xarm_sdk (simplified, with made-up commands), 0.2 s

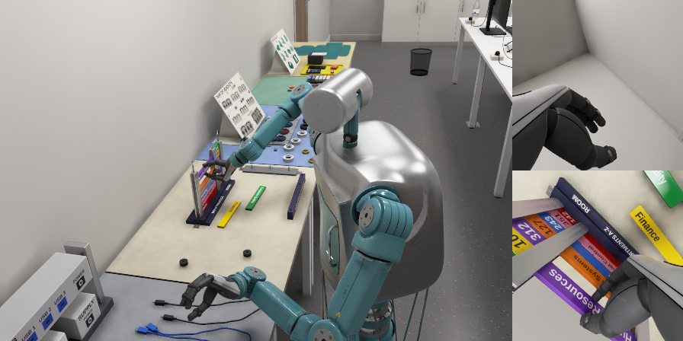R 476 -557 174, 92 -38 -1, -1 0 -100, 12, tips 15 28 124, 15 64 125, 7 45 63. L 542 236 221, 70 70 -17, -13 -12 -98, 32, tips 14 -23 125, 21 -70 125, 4 -70 125. Base. Camera 445 1057 1005, -9 -88 -47, -99 13 -6
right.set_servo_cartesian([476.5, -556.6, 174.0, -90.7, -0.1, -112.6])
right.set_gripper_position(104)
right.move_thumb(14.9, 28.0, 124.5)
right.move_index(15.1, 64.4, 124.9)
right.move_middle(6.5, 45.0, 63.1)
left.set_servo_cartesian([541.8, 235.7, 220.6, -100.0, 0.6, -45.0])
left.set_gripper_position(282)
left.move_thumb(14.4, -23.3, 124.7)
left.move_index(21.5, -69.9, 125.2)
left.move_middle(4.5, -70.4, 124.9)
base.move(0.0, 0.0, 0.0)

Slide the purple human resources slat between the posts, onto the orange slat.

right.set_servo_cartesian([476.5, -556.6, 172.5, -90.7, -0.1, -112.6])
right.set_gripper_position(0)
right.move_thumb(15.9, 38.0, 122.0)
right.move_index(16.6, 54.9, 122.4)
right.move_middle(6.5, 45.1, 63.1)
left.set_servo_cartesian([541.9, 235.6, 220.4, -100.0, 0.6, -45.0])
left.set_gripper_position(283)
left.move_thumb(14.5, -23.2, 124.7)
left.move_index(21.4, -69.9, 125.2)
left.move_middle(4.5, -70.5, 124.9)
base.move(-0.1, -0.1, 0.0)
